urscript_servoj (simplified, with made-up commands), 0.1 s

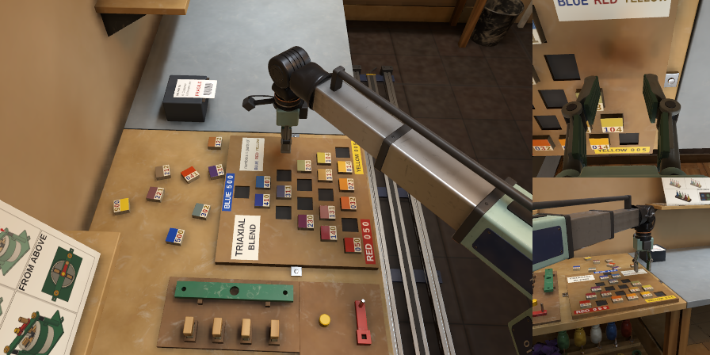R joints 48 90 159 159 0 -91 -48, 566 -580 67, -1 0 -100, 0 -100 0, 46. Torso joints 648. Base. Camera 594 131 842, 2 -60 -80, -100 -4 0
servoj([0.8422, 1.5791, 0.159, 0.159, -0.0028, -1.5844, -0.8421])
rq_move(133)
set_torso([0.648])
set_base([0.000, 0.000, 0.0000])

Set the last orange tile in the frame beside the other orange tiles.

servoj([0.7915, 1.5773, 0.186, 0.186, -0.0002, -1.5799, -0.7919])
